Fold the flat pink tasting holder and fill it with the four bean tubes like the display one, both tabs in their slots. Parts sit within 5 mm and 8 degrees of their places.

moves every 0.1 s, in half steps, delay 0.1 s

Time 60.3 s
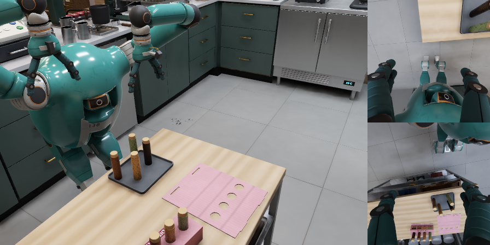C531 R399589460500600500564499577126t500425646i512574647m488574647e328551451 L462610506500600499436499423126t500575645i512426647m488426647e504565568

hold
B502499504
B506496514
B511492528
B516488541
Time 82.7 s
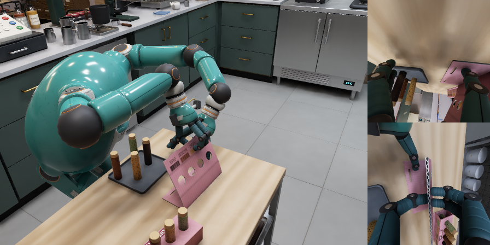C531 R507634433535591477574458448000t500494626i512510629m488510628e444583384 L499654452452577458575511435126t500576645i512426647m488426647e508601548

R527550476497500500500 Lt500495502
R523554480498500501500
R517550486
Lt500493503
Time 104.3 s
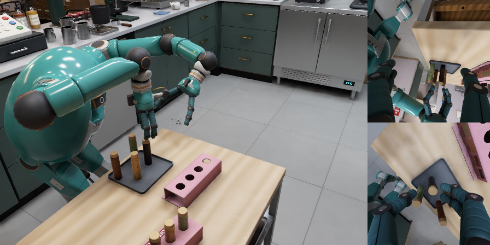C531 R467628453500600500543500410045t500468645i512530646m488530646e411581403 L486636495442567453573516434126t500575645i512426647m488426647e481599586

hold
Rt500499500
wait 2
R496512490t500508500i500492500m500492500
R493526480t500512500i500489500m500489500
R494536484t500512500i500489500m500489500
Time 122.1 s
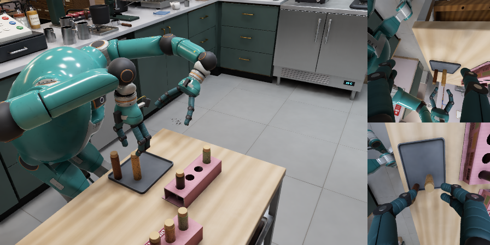C531 R459628431500600500582500443047t500467645i512532646m488532647e394586398 L486636495442567453573516434126t500575645i512426647m488426647e481599586

R500538500t500512500i500489500m500488500
R500540500m500493500
R500528500t500504499m500497499
R500516500t500503500i500498500m500497500
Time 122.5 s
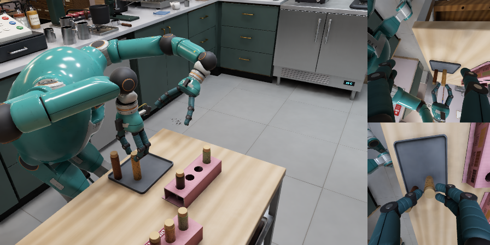C531 R459636431500600500582500443022t500480645i512520646m488520647e393587397 L486636495442567453573516434126t500575645i512426647m488426647e481599586

Rt500503500i500496500m500496500
Rt500503499i500498499m500498499
Rt500509497i500494498m500494498
Rt500513495i500491497m500491497
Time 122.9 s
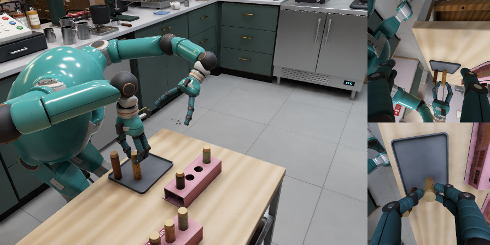C531 R459638431500600500582500443018t500482645i512518646m488517646e393587397 L486636495442567453573516434126t500575645i512426647m488426647e481599586

R500490500m500491497
R500476500i500490497m500490497
R506458500
R514444501i500491497m500491497
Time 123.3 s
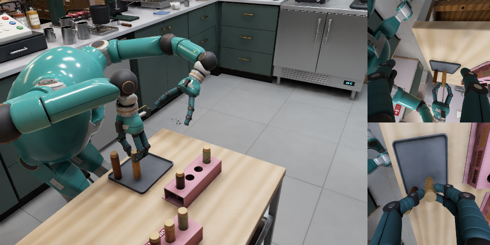C531 R460634431500600500582500443015t500484645i512517646m488516646e394586397 L486636495442567453573516434126t500575645i512426647m488426647e481599586

R530440501t500510496m500492497
R549448502i500492498e552482513
R571464502t500509497m500493498e565480520
R585478500e575484525
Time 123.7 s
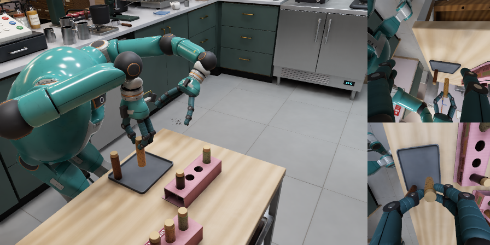C531 R468622432500600500582500443016t500484645i512517646m488516646e405583400 L486636495442567453573516434126t500575645i512426647m488426647e481599586

R591494500i500493498e579490529
R595502502t500509497e577492533
R595504502t500508497m500494498
R589506502i500494498
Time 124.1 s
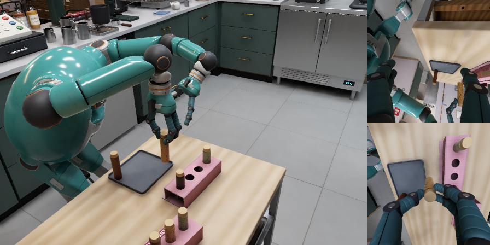C531 R488621432499600500582501443016t500484645i512517646m488516646e422581408 L486636495442567453573517434126t500575645i512426647m488426647e481599586

R575510501t500507497
R559510501m500495498
R540508500
R521508500
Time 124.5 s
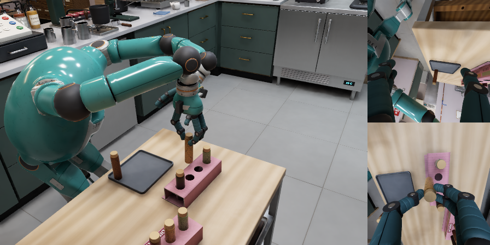C531 R504623432499600500582501443016t500483645i512517646m488517646e433582415 L486636495442567453573516434126t500575645i512426647m488426647e481599586

R508504501
hold
Rt500508497i500493498m500494498
hold
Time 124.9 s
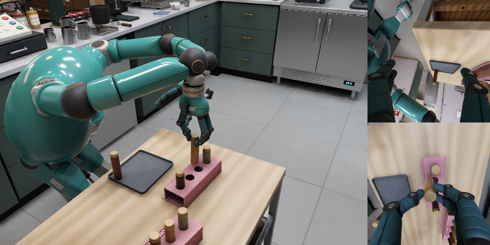C531 R505623433500600500582500443016t500484645i512517646m488517646e434582415 L486636495442567453573516434126t500575645i512426647m488426647e481599586

hold
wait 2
R511500485
R520502472
R516506478
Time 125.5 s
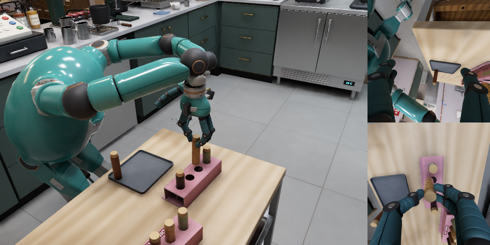C531 R508623429500600500582500443016t500484645i512517646m488517646e436583416 L486636495442567453573516434126t500575645i512426647m488426647e481599586

R506508495
R500508500
R498512501
R500522500
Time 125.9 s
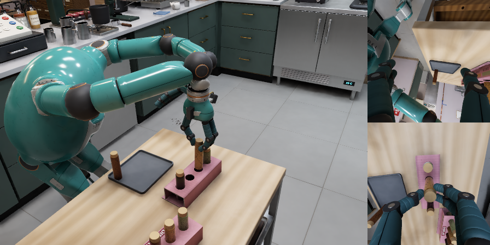C531 R508626429500600500582500443016t500484645i512517646m488517646e436584416 L486636495442567453573516434126t500575645i512426647m488426647e481599586

R500532500
R499544498
R499550498
R500540500
